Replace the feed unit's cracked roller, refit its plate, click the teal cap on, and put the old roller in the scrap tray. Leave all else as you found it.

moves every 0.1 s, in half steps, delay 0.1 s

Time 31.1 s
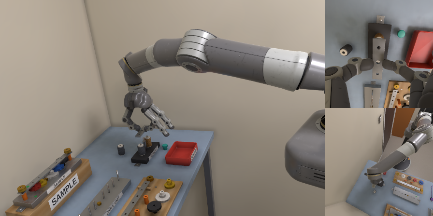C521 R462635549499600500595501470016t500478659i530616664m500517661r470613666e520545471

R548432525500484500500
R566448534500482498500
R579474542500482498500
R584502546500482500500
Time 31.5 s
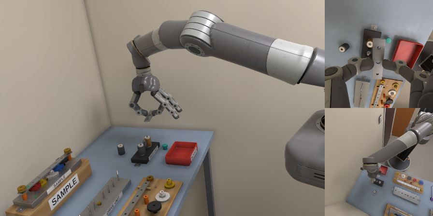C521 R476624556500600500598500483016t500478659i530616664m500517661r470614666e525533472

R582530544500480500500
R577550541500480498500
R566568534500482498500
R553578528500482500500
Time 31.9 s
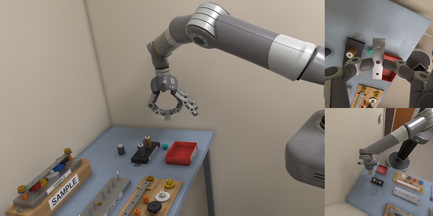C521 R491632564500600500600500496016t500478659i530616664m500517661r470614665e528531477

R542586522500482500500
R531590515500482500500
R518588509502482500500
R511580506502486500500e492544513
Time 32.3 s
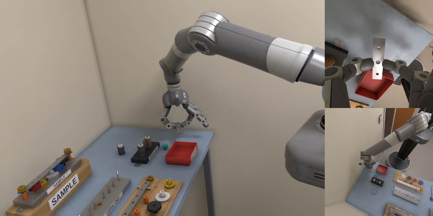C521 R499651568500600499599500510016t500478659i530616664m500517661r470614665e530538484

R504562501502492500500
R502544502500496500500
R500528500
R500518500
